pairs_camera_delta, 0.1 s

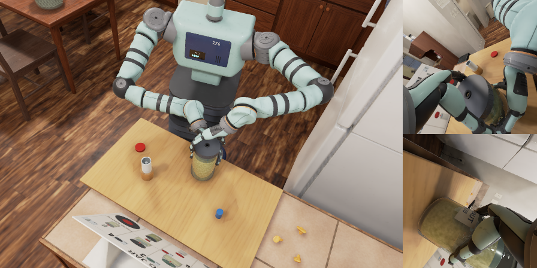R 13 96 1123, -26 93 -27, 97 25 -8, 81, tips 12 -10 103, 18 89 104, 3 88 105. L 23 43 1055, -10 63 77, 96 -14 25, 81, tips 13 20 98, 18 -99 99, 4 -99 100. Base. Camera 1930, 10 -63 -77

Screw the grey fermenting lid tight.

R: position x=+0 y=+1 z=+0 rotation rx=+0.0 ry=-0.1 rz=-0.1 grip=-10 thumb thumb_x=+0 thumb_y=+33 thumb_z=+2 index index_x=-1 index_y=-26 index_z=+4 middle middle_x=+0 middle_y=-17 middle_z=+1 | L: position x=-2 y=-1 z=+0 rotation rx=+2.1 ry=-15.2 rz=-17.8 thumb thumb_x=+0 thumb_y=+0 thumb_z=+0 index index_x=+0 index_y=+0 index_z=-1 middle middle_x=+0 middle_y=+0 middle_z=+0 | base forward=+0 left=+0 turn_left=+0.0
